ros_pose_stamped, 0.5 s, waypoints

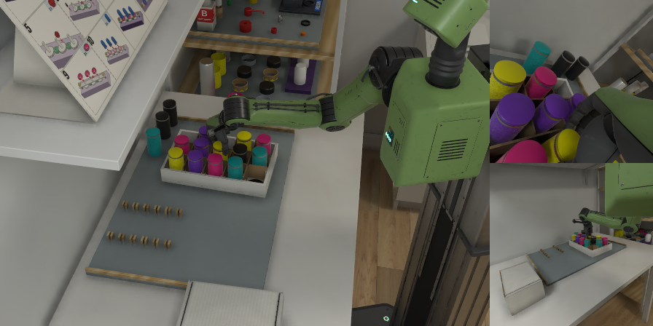R 444 -456 102, -8 -3 -100, 33 -94 0, 39, tips 16 16 125, 24 71 126, 6 70 126, -10 43 56. Base. Camera 640 965 1293, -14 -74 -66, -98 19 0
pose: {position: {x: 0.4439, y: -0.4565, z: 0.1024}, orientation: {x: 0.985, y: 0.168, z: -0.044, w: 0.009}}
gripper: {position: 0.0394}
thumb: {thumb_x: 0.0156, thumb_y: 0.0163, thumb_z: 0.1246}
index: {index_x: 0.0239, index_y: 0.0711, index_z: 0.1256}
middle: {middle_x: 0.0061, middle_y: 0.0702, middle_z: 0.1256}
ring: {ring_x: -0.0104, ring_y: 0.0429, ring_z: 0.0557}
base: {forward: 0.0000, left: 0.0000, turn_left: 0.000}

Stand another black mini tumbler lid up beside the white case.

pose: {position: {x: 0.4442, y: -0.4565, z: 0.1200}, orientation: {x: 0.987, y: 0.156, z: -0.046, w: 0.013}}
gripper: {position: 0.0599}
thumb: {thumb_x: 0.0156, thumb_y: 0.0085, thumb_z: 0.1246}
index: {index_x: 0.0239, index_y: 0.0838, index_z: 0.1255}
middle: {middle_x: 0.0061, middle_y: 0.0839, middle_z: 0.1256}
ring: {ring_x: -0.0104, ring_y: 0.0408, ring_z: 0.0629}
